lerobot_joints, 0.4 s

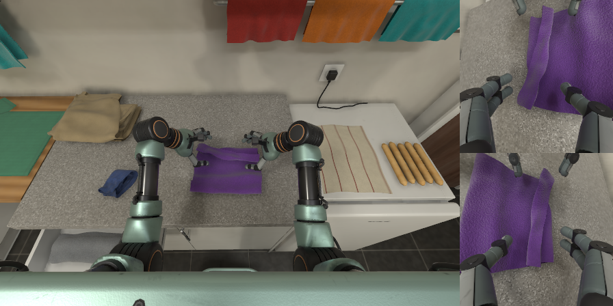R joints 10 -8 100 27 -91 -2, 529 -65 222, 28 57 -77, 94 2 35, 77, tips 0 -48 146, 12 47 147, -12 47 147. L joints 12 -6 99 25 -91 -1, 544 86 222, 30 -51 -80, -93 0 -36, 78, tips 0 48 146, 12 -46 147, -12 -47 147. Torso joints 840. Base. Head 0 56. Camera 124 0 829, 56 0 -83, 0 -100 0
{"right_j1.pos": 10.2, "right_j2.pos": -7.7, "right_j3.pos": 100.3, "right_j4.pos": 27.3, "right_j5.pos": -91.1, "right_j6.pos": -2.0, "right_grip.pos": 61, "right_thumb_x.pos": 0.0, "right_thumb_y.pos": -47.8, "right_thumb_z.pos": 145.9, "right_index_x.pos": 11.5, "right_index_y.pos": 46.7, "right_index_z.pos": 146.7, "right_middle_x.pos": -11.5, "right_middle_y.pos": 46.9, "right_middle_z.pos": 146.8, "left_j1.pos": 12.0, "left_j2.pos": -6.1, "left_j3.pos": 99.4, "left_j4.pos": 24.9, "left_j5.pos": -90.9, "left_j6.pos": -0.9, "left_grip.pos": 62, "left_thumb_x.pos": 0.0, "left_thumb_y.pos": 48.1, "left_thumb_z.pos": 145.6, "left_index_x.pos": 11.5, "left_index_y.pos": -46.3, "left_index_z.pos": 146.8, "left_middle_x.pos": -11.5, "left_middle_y.pos": -46.8, "left_middle_z.pos": 146.7, "t1.pos": 840.1, "forward.pos": 0.0, "left.pos": 0.0, "turn_left.pos": 0.0, "pan.pos": 0.0, "tilt.pos": 56.1}

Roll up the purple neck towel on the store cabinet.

{"right_j1.pos": 18.5, "right_j2.pos": -8.6, "right_j3.pos": 91.0, "right_j4.pos": 24.7, "right_j5.pos": -98.1, "right_j6.pos": 3.5, "right_grip.pos": 62, "right_thumb_x.pos": 0.0, "right_thumb_y.pos": -48.1, "right_thumb_z.pos": 145.9, "right_index_x.pos": 11.5, "right_index_y.pos": 47.1, "right_index_z.pos": 146.7, "right_middle_x.pos": -11.5, "right_middle_y.pos": 47.3, "right_middle_z.pos": 146.8, "left_j1.pos": 20.7, "left_j2.pos": -7.5, "left_j3.pos": 89.5, "left_j4.pos": 21.8, "left_j5.pos": -97.0, "left_j6.pos": 3.7, "left_grip.pos": 62, "left_thumb_x.pos": 0.0, "left_thumb_y.pos": 48.4, "left_thumb_z.pos": 145.6, "left_index_x.pos": 11.5, "left_index_y.pos": -46.8, "left_index_z.pos": 146.7, "left_middle_x.pos": -11.5, "left_middle_y.pos": -47.2, "left_middle_z.pos": 146.7, "t1.pos": 840.1, "forward.pos": 0.0, "left.pos": 0.0, "turn_left.pos": 0.0, "pan.pos": 0.0, "tilt.pos": 56.1}
